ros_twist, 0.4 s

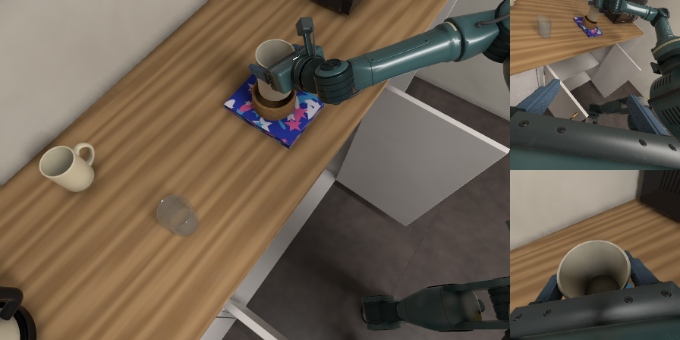R 410 -685 1064, 41 -78 -47, -88 -47 1, 84. L 439 92 1197, -19 -84 -51, -97 9 21, 110. Camera 485 -162 1625, -1 -42 -91, -99 13 -5

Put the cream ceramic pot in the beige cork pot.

right_twist: {linear: {x: 0.005, y: 0.004, z: -0.014}, angular: {x: 0.00, y: 0.00, z: 0.00}}
right_gripper: {position: 0.076}
left_twist: {linear: {x: 0.000, y: 0.000, z: 0.000}, angular: {x: 0.00, y: 0.00, z: 0.00}}
left_gripper: {position: 0.110}
